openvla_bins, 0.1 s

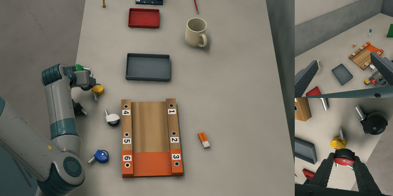R -222 -56 1655, 23 2 97, -97 11 22, 46. L -220 -500 1402, 68 70 19, -54 67 -51, 128. Camera 1392, 3 -58 -81

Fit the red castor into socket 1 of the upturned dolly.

150 132 125 112 135 93 72 128 128 128 128 128 128 255
